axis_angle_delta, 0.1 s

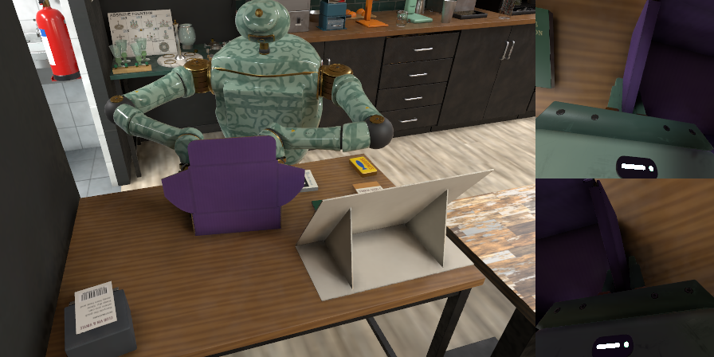R 550 -140 22, 32 9 -94, 27 -96 0, 15. L 479 91 20, 30 8 -95, 27 -96 0, 9. Base. Camera 1403 231 739, -82 -15 -55, -17 99 -1

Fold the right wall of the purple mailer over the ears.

right position: 0.1 -0.1 -0.9; rotation: -0.05 -1.00 -0.06 0.7; gripper: 1.5
left position: 0.1 0.1 -0.8; rotation: 0.11 -0.97 -0.22 1.5; gripper: 0.7
base: 0.0 0.0 0.0
